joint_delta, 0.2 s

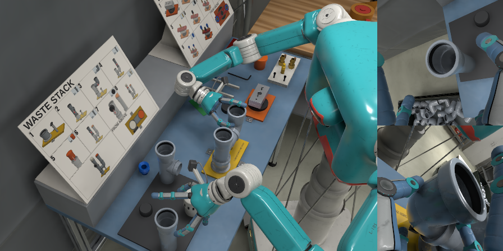R joints 50 29 -44 70 127 -105 -9, 367 -94 146, -76 59 -27, 59 81 9, 47, tips 0 -34 122, 77 0 121, 0 27 123, -77 0 121. L joints 47 58 -34 114 -136 77 -42, 568 282 221, 70 -7 -71, -9 -100 1, 108, tips 0 61 123, 94 0 111, 0 -61 123, -90 0 114. Torso joints 423. Base. Camera 571 800 1149, -3 -66 -75, -100 5 0

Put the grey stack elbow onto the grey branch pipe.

R495506501504504496503487t500506499i500500500m500490496r500500500 L491475478456470464488478t500488500i503500497m500512500r494500494 B500500500
